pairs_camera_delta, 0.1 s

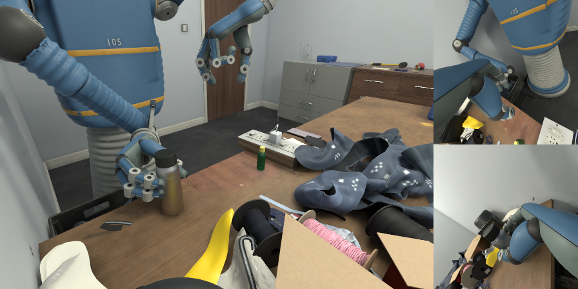R -128 90 568, 78 42 -46, -61 36 -70, 51, tips 26 31 198, 42 107 200, 11 108 200, -18 69 90. L 31 -223 734, 2 90 43, 99 -7 9, 71, tips 27 -26 198, 42 -123 200, 11 -123 199, -18 -65 106. Camera 429, -1 -89 -45

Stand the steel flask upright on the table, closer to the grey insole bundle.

R: position x=+0 y=+1 z=+1 rotation rx=+0.2 ry=-0.1 rz=+0.1 grip=+3 thumb thumb_x=-1 thumb_y=-2 thumb_z=+0 index index_x=-1 index_y=+3 index_z=+0 middle middle_x=+0 middle_y=+3 middle_z=+0 ring ring_x=+0 ring_y=+0 ring_z=+0 | L: position x=+0 y=+0 z=+0 grip=+1 thumb thumb_x=+0 thumb_y=+0 thumb_z=+0 index index_x=+0 index_y=+0 index_z=+0 middle middle_x=+0 middle_y=-1 middle_z=+0 ring ring_x=+0 ring_y=+0 ring_z=+0
